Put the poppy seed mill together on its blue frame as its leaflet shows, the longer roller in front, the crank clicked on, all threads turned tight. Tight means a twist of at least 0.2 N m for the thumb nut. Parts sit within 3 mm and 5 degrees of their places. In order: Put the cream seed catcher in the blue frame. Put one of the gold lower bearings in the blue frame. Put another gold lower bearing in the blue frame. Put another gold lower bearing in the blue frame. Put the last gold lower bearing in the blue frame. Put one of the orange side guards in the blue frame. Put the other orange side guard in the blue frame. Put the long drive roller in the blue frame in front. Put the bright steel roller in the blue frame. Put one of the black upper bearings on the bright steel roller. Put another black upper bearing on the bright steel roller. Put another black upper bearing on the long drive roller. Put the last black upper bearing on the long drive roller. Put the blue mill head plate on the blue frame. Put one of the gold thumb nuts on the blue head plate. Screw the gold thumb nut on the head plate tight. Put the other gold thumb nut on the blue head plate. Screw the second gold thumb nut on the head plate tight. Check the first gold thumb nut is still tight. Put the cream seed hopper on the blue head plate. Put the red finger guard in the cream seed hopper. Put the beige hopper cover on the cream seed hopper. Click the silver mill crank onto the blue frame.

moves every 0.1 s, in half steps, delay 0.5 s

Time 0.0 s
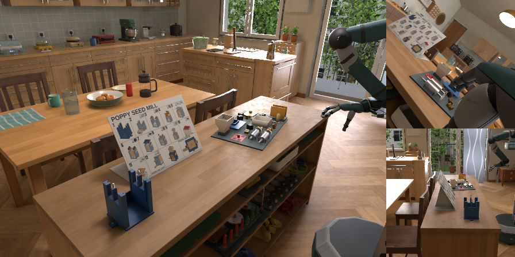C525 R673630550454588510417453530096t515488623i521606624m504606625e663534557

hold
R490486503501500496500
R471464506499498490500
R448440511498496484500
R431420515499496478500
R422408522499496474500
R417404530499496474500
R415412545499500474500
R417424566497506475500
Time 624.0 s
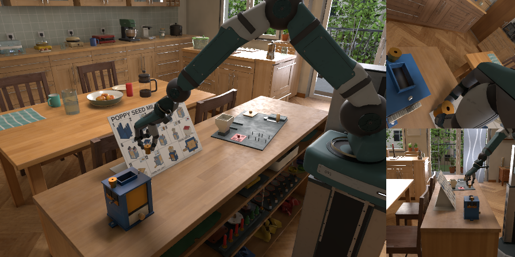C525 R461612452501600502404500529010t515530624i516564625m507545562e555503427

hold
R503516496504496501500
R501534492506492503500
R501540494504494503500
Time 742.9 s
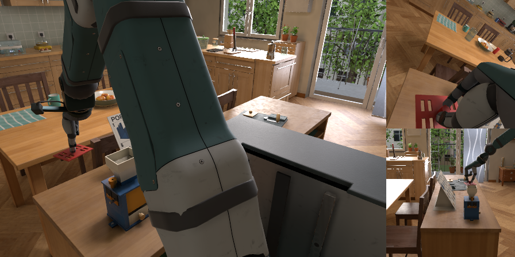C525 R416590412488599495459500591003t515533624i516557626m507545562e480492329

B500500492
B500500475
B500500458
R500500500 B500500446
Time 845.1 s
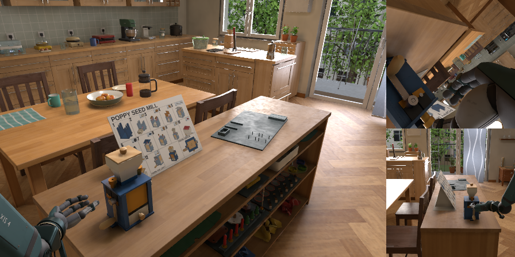C525 R426627401558505581420524556034t515522624i524571625m506571625e419535303

hold
Rt500488500i500512500m500513500
Rt500476500i500524500m500524500
Rt501469499i500532499m500532500
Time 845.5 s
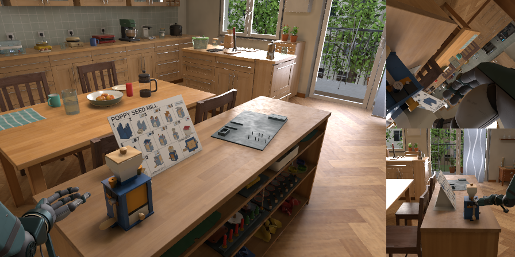C525 R425618395558506582420524555034t515522624i524571625m506571625e418525298

hold
Rt500488498
hold
hold
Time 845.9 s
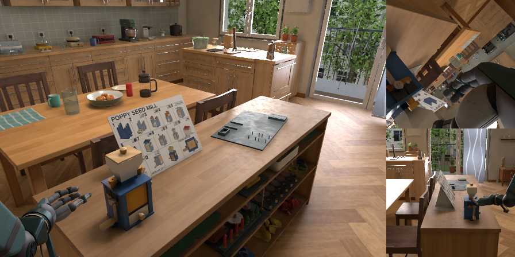C525 R425618395558505581420524555048t515516625i524578626m506579625e418525298

hold
hold
hold
hold
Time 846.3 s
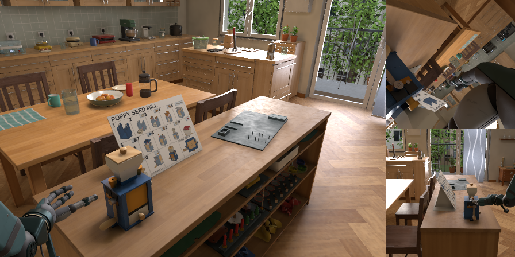C525 R425618395558505581420524555096t515488623i524605625m506606625e418525298

hold
hold
hold
hold
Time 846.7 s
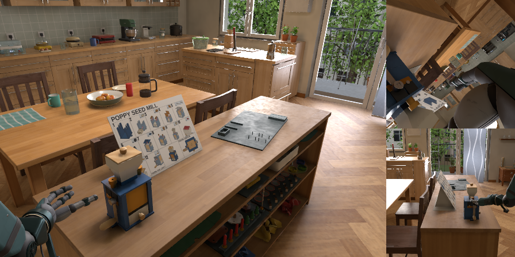C525 R425618395558505581420524555096t515488623i524605625m506606625e418525298

hold
hold
hold
hold
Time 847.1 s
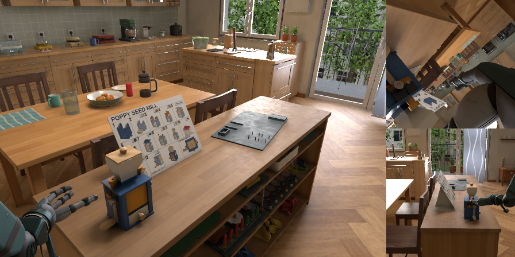C525 R425618395558505581420524555096t515488623i524605625m506606625e418525298

done
